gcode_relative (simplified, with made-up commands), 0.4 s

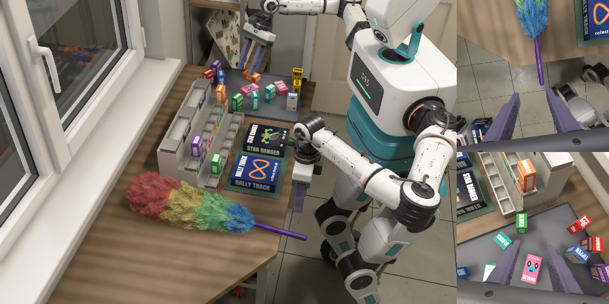R 371 -527 144, 40 24 -89, 53 -85 1, 48. L 397 222 198, 0 0 -100, -45 -89 0, 50. Base. Camera 784 1121 1255, -15 -72 -67, -98 21 -1

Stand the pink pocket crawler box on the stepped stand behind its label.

T1 G91 G1 X-29.6 Y-28.6 Z-30.7 A1.3 B-0.8 C-7.0 S48.1
